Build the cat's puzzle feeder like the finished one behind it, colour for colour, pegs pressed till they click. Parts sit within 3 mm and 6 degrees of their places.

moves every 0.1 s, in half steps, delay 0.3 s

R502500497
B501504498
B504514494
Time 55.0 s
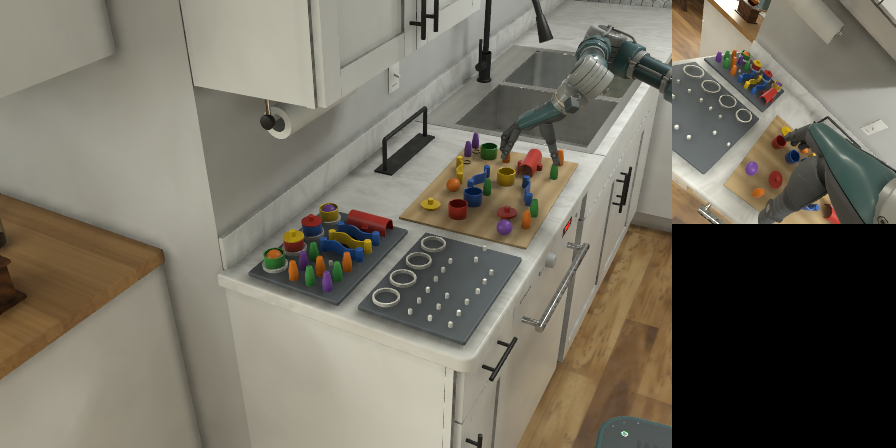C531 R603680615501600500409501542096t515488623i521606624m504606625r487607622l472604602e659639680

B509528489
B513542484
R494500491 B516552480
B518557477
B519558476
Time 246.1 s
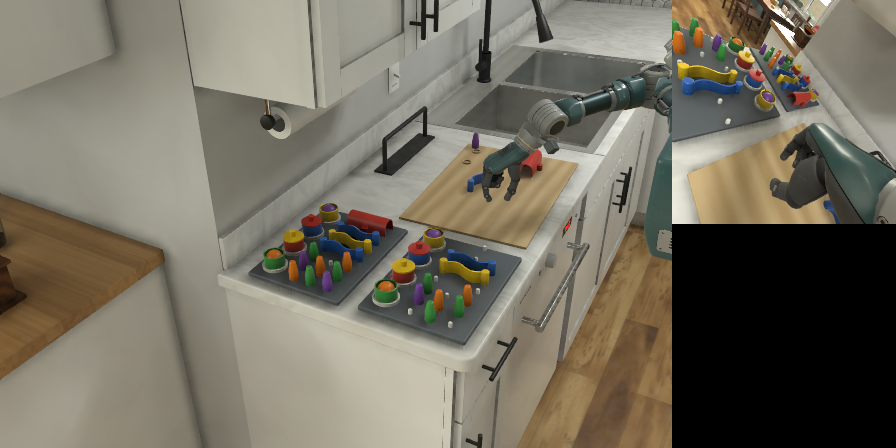C531 R593715637499600499400499501017t515524624i515569625m506543574r490540566l478539559e696660663

R551500596500520500500
R553500595501520498500
R553498595501520498500
R552498597501520498500
R552498597501520498500
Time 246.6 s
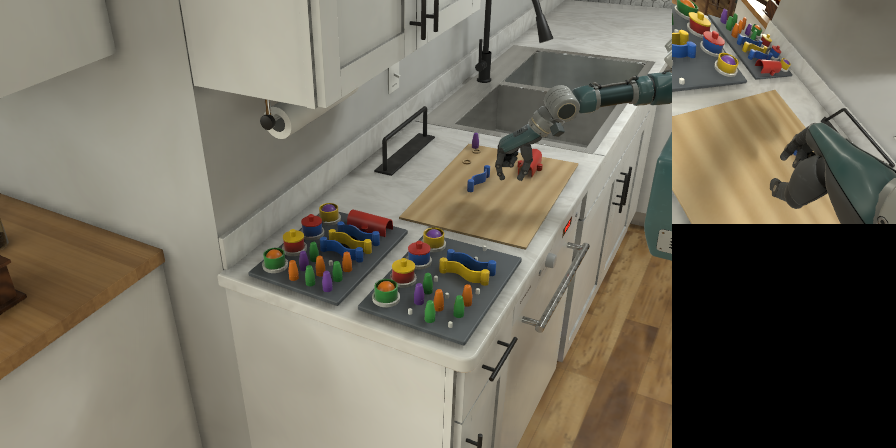C531 R607715664499600499402499519017t515524624i515569625m506543574r490540566l478539559e713659658

R552498597503520499500
R552500594502520501500
R552502594500520500500
R550502590501518498500
R539506573501514498500
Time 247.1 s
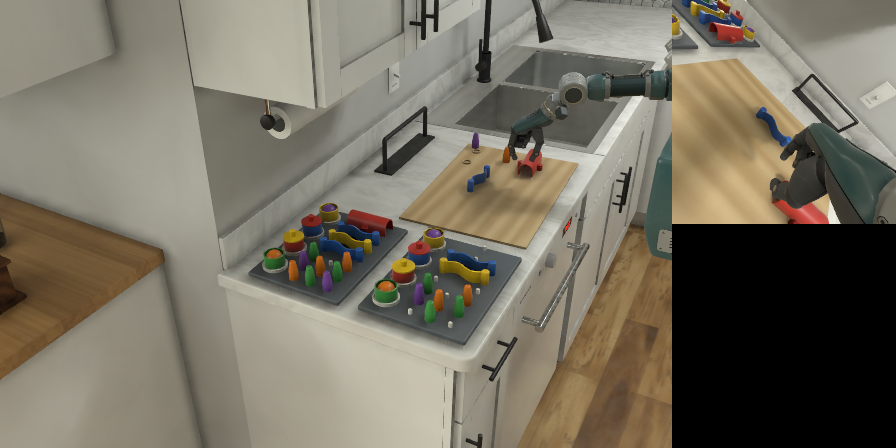C531 R622715690500600500407500537017t515524624i515569625m506543574r490540566l478539559e721658654

R528510551502510501500
R515506525
hold
R499498497501500498500
R499498497
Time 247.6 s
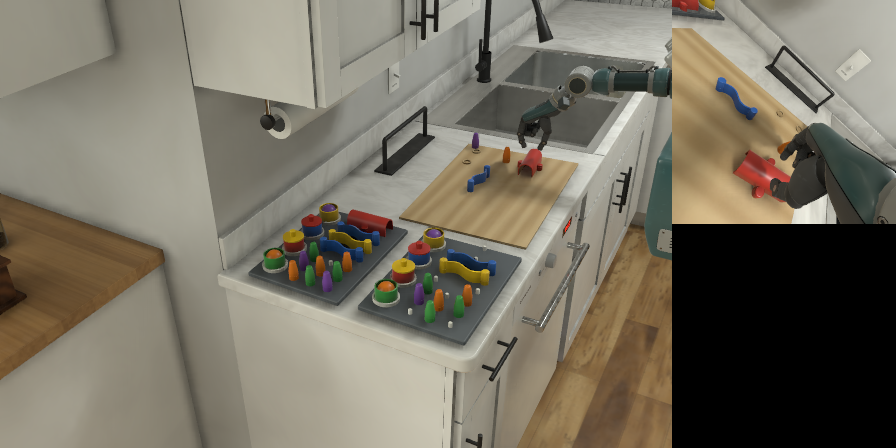C531 R631717708500600500412500547017t515524624i515569625m506543574r490540566l478539559e722658654

hold
hold
Rt500497500i500503500
Rt500491500i500509500
R501498496
Rt500495500
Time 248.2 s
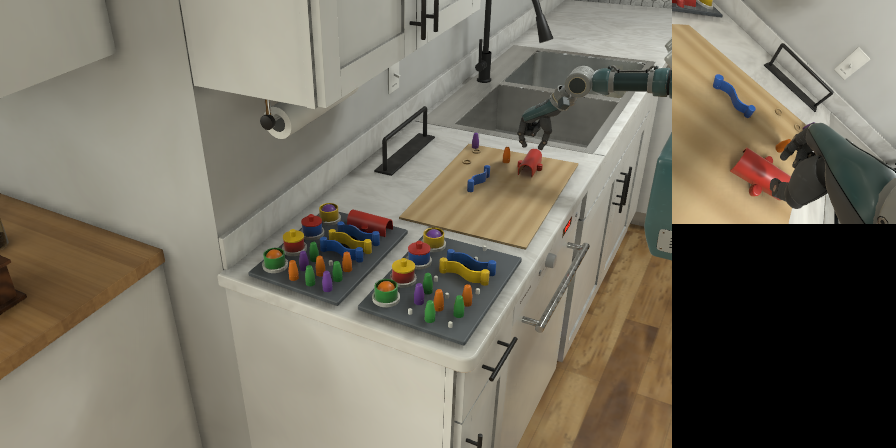C531 R631717708500600500412500547018t515524624i515570625m506543574r490540566l478539559e721658654

hold
hold
R501502496
R499522497
R499544497
R499550497
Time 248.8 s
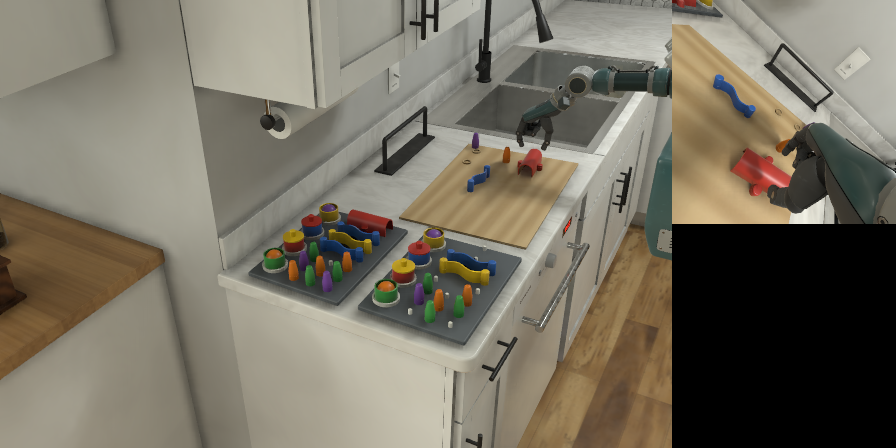C531 R631717708500600500412500547030t515516624i515578625m506543574r490540566l478539559e721658654

R499540497
R501522496
hold
hold
hold
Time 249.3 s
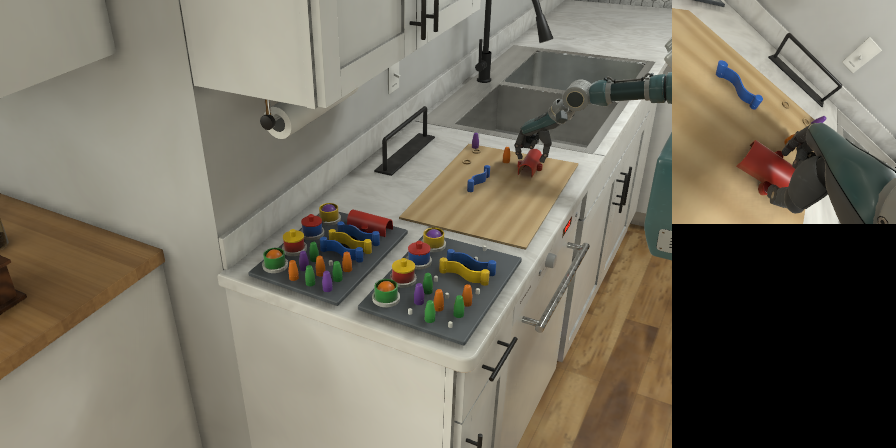C531 R631728708500600500412500547030t515516624i515578625m506543574r490540566l478539559e720659655

hold
Rt500506500i500494500
Rt500511500i500489500
Rt500504500i500497500
Rt501507499i501493499m500500498r500501498l501501498
Rt501511498i501489498m500500497r500500497
Rm500500497r500500497l501501497
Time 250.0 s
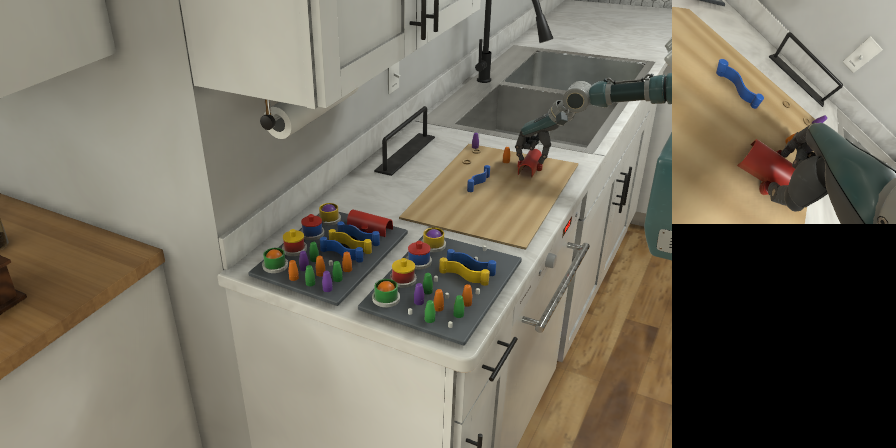C531 R631728708500600500412500547020t515522624i515572626m506543574r490540566l478539559e720659655

R497488491500498500500t501512498i501489498m500500497r500500497
R494468481i501488497m500500497r500500497l500500498
R482456459500490500500m500500497r500500497l500500498
R467460428500476500500m500500497r500500497l500500498
R454472408500466500500
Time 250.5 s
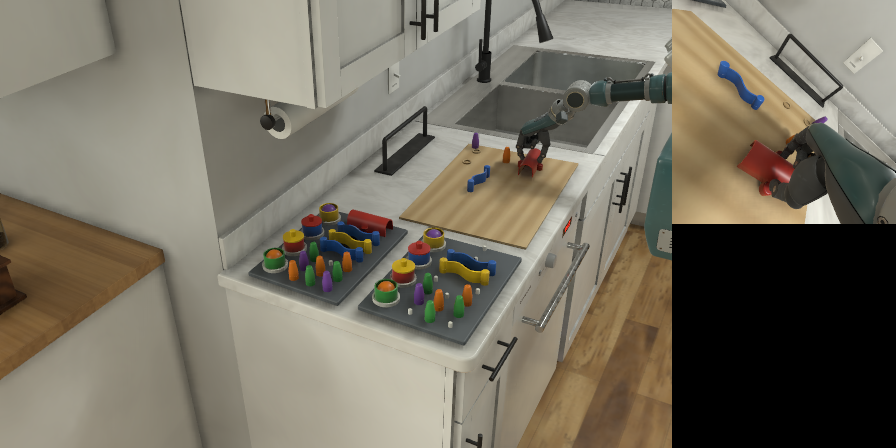C531 R630725707500600500411500546019t515524624i515571626m506543569r490540562l479540556e720659655

R452484401500462500500t501513497m500500497r500501497l500501498
R453492399500460500500
R453496399500460500500
R453498399500462500500m500501498r499501499l500501499
R450500400500462500500
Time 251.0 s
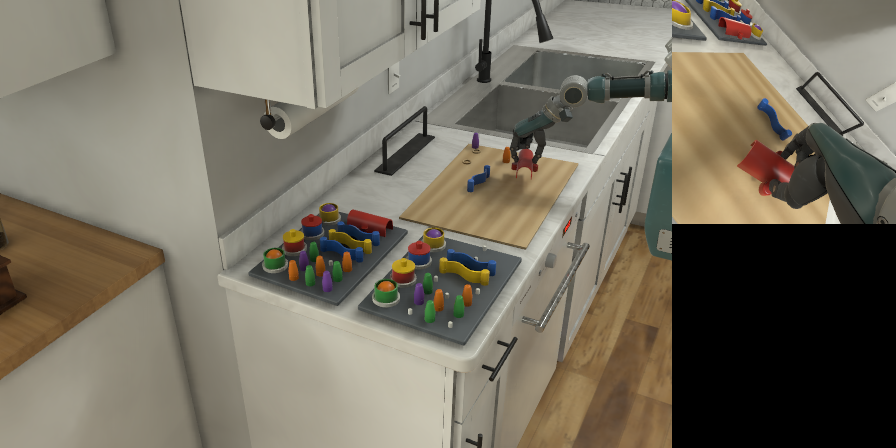C531 R619718684500600501402500518018t515523624i515570625m506543565r491541557l479541552e719658655

R450500400500462500500
R451498398500462500500t500512497m500501499r500501499l500500499e453504519
R453498399500462500500
R453496399499462502500
R453500399499462502500
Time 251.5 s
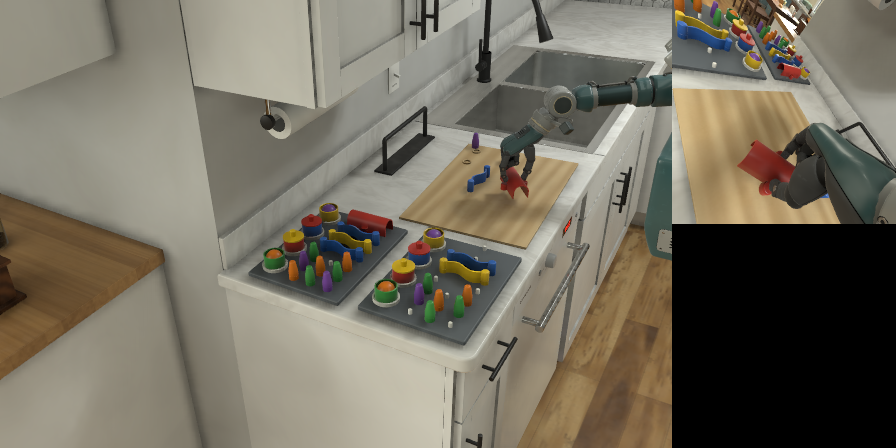C531 R606719658500600501401501483019t515524624i515570625m506545563r490542556l478542551e710661659

R453498399500462500500
R453500399500462500500
R453500399500462500500e417510508
R453498399500462500500e410508503
R452498401500462500500e406510498
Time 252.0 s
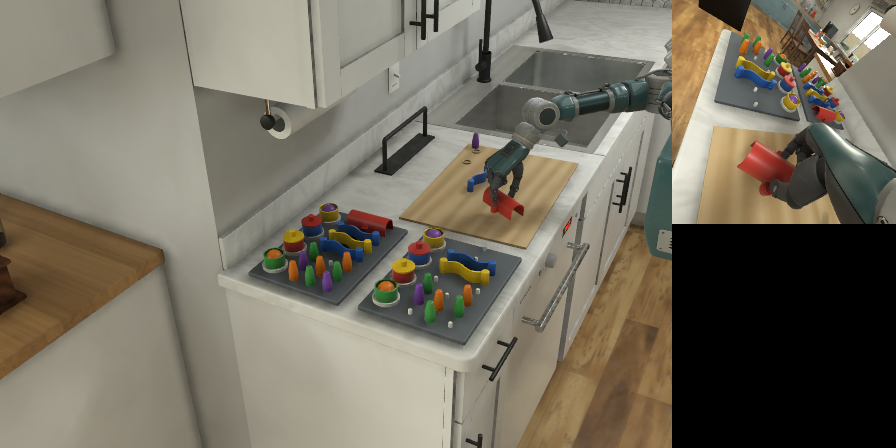C531 R593718632500600501414500449019t514524624i515570625m506545562r490543556l478542551e691664663

R452500401500462500500e405512493
R452502401500462500500e401514485
R458504413500468500500e413514481
R468508430500478500500e436514483
R482508456499488502500e460510487
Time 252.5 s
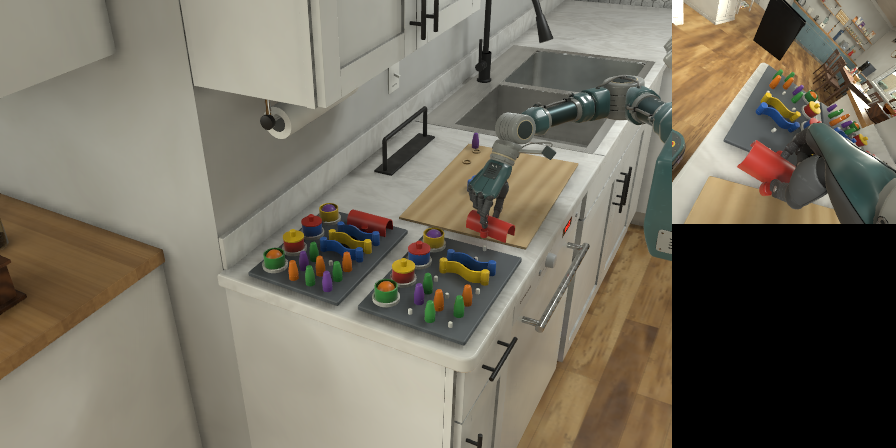C531 R579719606500600501437501422019t514524624i515570625m506545562r490543556l478542551e665667662

R494504481
R501500496
hold
hold
hold
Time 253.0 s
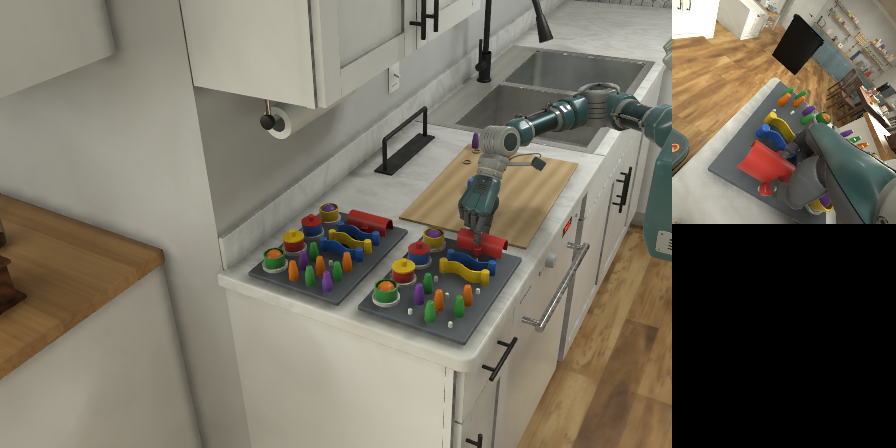C531 R575720596499600500446500416019t514524624i515570625m506545562r490543556l478542551e655669659

R496506495499500497500
R495512494498500496500
R496518495
R499518497
R501516498
R499514497
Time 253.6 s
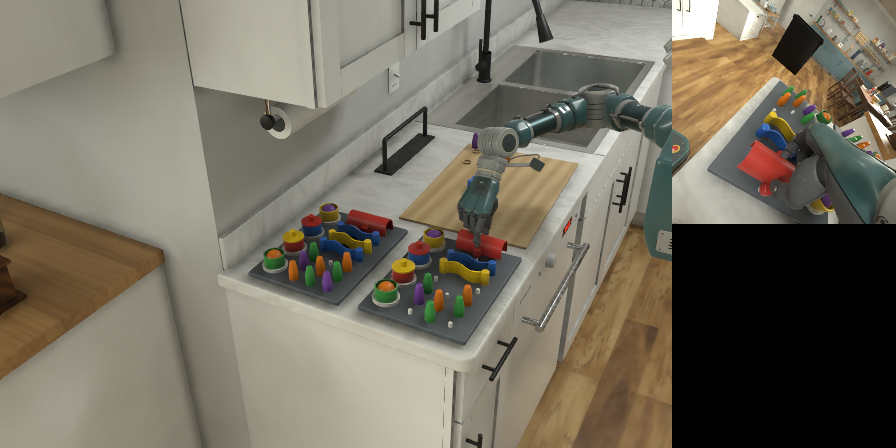C531 R574722596501600499446500416019t514524624i515570625m506545562r490543556l478542551e654670659

hold
R501502496
hold
hold
hold
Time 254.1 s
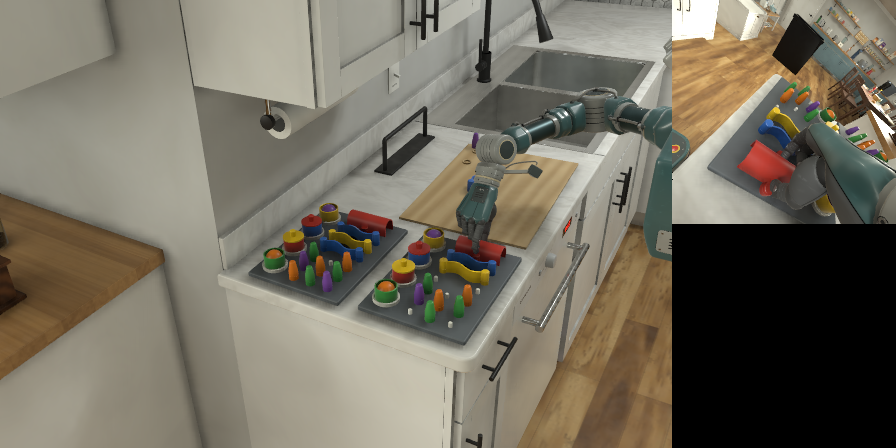C531 R574726596501600499446500416020t514523624i515571625m506545562r490543556l478542551e654671658

Rt501506499i501494499
R501500498t500499500i500499500
R501498498i500501500
Rt500499500i500502500
R501496496t500498500i500502500
R501492498t500497500i500502500
R504474508t500496500i500503500m500499504r500500503l500499503
R510456524i500503500m500498507r500499504
R520454555501510498500t501498500m500498507r500498507l501498506
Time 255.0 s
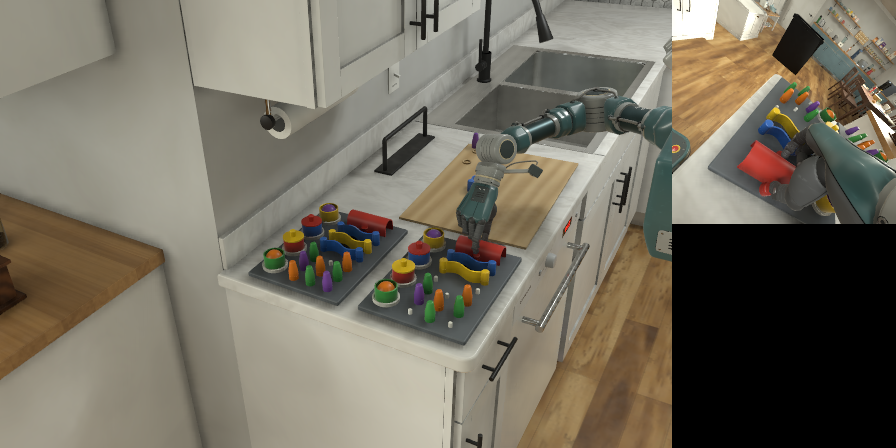C531 R574725596501600499446500416024t514520624i515574625m506545562r490543556l478542551e654671658

R531464585501522498500m500500506e575476522
R539478602500526500500m500500505r500500503l500500503e590480521
R538488607500526500500r500500502l500500502e587488514
R536496605500528500500m500500502r500500502e578492507
R535500604502528501500e575494503
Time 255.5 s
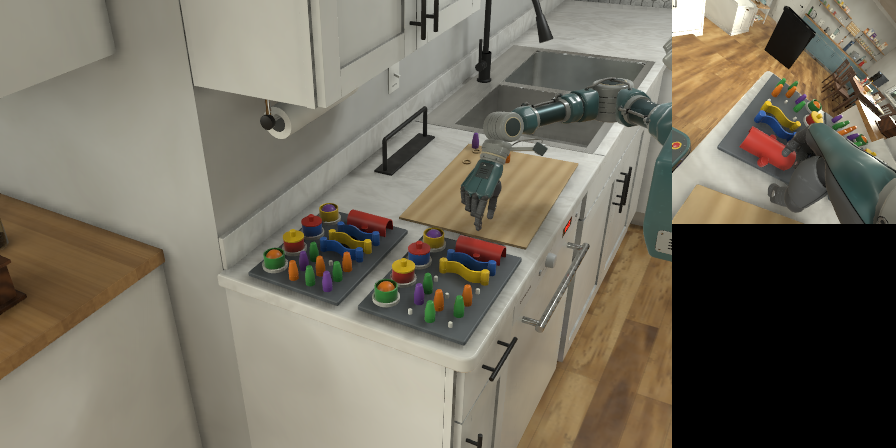C531 R580716613501600499436500423028t515517624i515577625m506543572r490541563l478539557e669666663

R536500605503528499500r500500502l501500501e568492501
R539498605501526498500e560492498
R538498604500526500500e557494495
R536500605502526501500e551496494
R536500605502528501500e543496494
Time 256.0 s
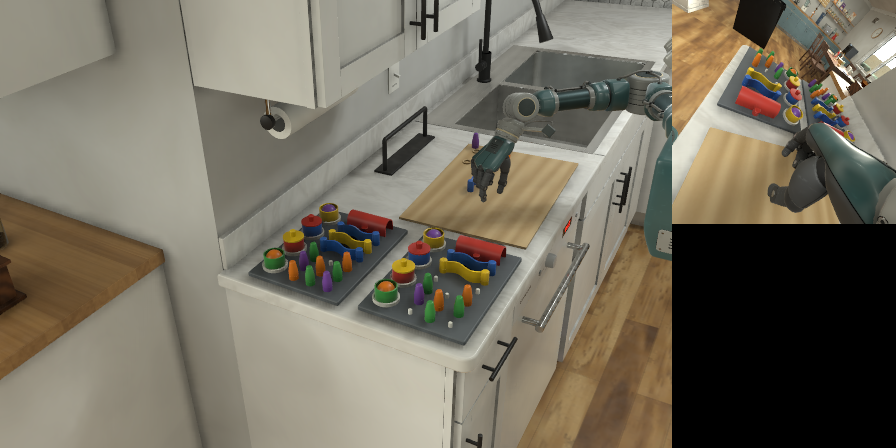C531 R590715643501600499418500442028t515517624i515577625m506543574r490541566l479539559e688663664

R538500607503528499500e535490495
R536498605501528498500
R536496605500526500500
R538498604502526501500
R539500605502528501500
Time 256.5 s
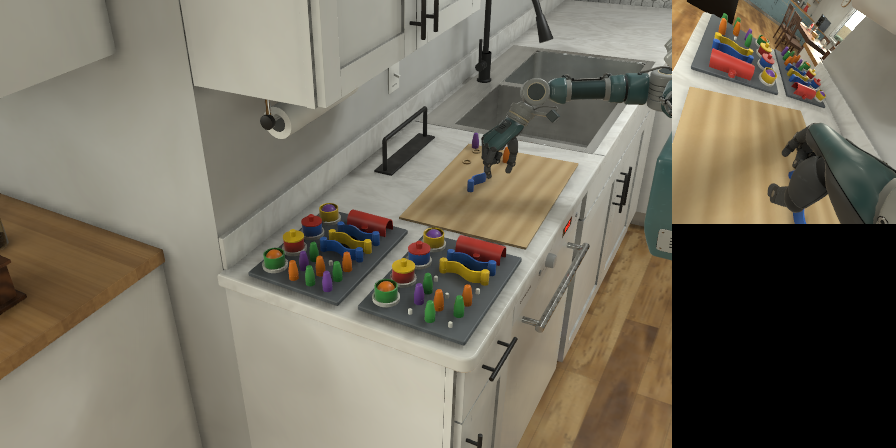C531 R600715672500600499406500465028t515517624i515577625m506543574r490541566l479539559e699662662

R538500604503528499500
R536500605503526499500
R536500603500526500500
R535502600500526500500
R529506581503520499500e474500506
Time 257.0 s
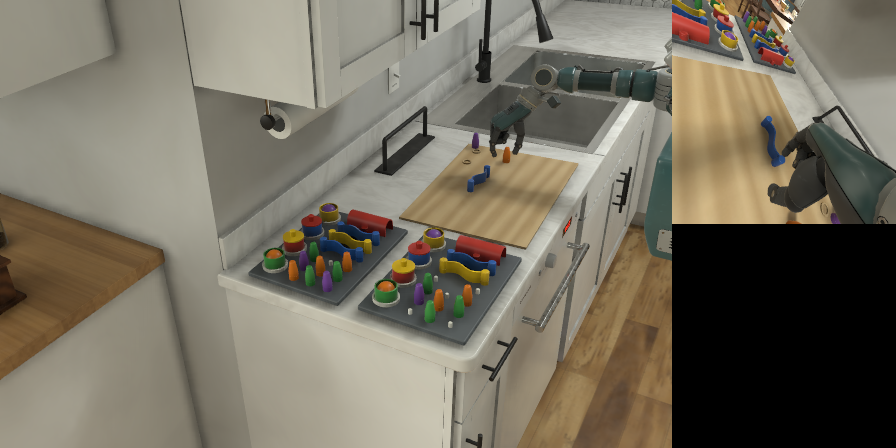C531 R610715701500600500401500489028t515517624i515577625m506543574r490541566l479539559e701662662

R522510556503512499500
R511504527502506501500
hold
hold
R501498496
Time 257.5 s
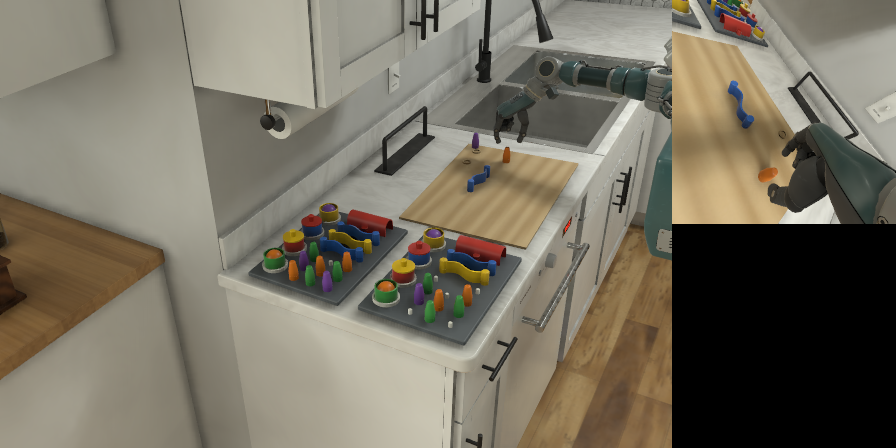C531 R617717721500600500400500504028t515517624i515577625m506543574r490541566l479539559e696663663

hold
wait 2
R498518496t500505500i500495500
R498538496
R498544496i500495500
R499534497t500504500i500495500
